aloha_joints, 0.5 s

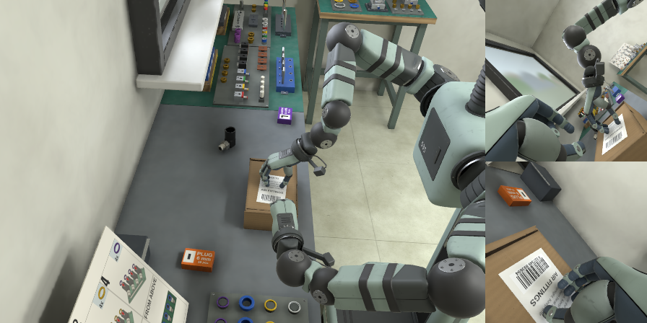R joints 116 9 62 111 67 25 13, 501 -26 83, 8 2 -100, 100 -3 8, 27, tips 15 20 104, 18 60 105, 3 60 105, -10 60 102. L joints 110 59 40 95 -29 -49 -88, 491 161 166, 10 -70 -70, -10 70 -71, 7, tips 13 -25 104, 13 -53 105, 6 -37 62, -8 -34 55. Torso joints 654. Base. Camera 573 872 936, 2 -76 -66, -100 -5 3
[1.919, 1.038, 0.707, 1.659, -0.513, -0.854, -1.530, 0.09, 0.013, -0.025, 0.104, 0.013, -0.053, 0.105, 0.006, -0.037, 0.062, -0.008, -0.034, 0.055, 2.018, 0.154, 1.084, 1.936, 1.165, 0.444, 0.222, 0.34, 0.015, 0.020, 0.104, 0.018, 0.060, 0.105, 0.003, 0.060, 0.105, -0.010, 0.060, 0.102, 0.654, 0.000, 0.000, 0.000]

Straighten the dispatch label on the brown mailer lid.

[1.918, 1.038, 0.708, 1.657, -0.514, -0.855, -1.528, 0.10, 0.013, -0.025, 0.104, 0.013, -0.053, 0.106, 0.006, -0.037, 0.061, -0.008, -0.034, 0.055, 2.041, 0.308, 1.023, 2.039, 1.107, 0.492, 0.141, 0.37, 0.009, 0.017, 0.104, 0.018, 0.060, 0.105, 0.003, 0.060, 0.106, -0.010, 0.060, 0.102, 0.654, 0.000, 0.000, 0.000]
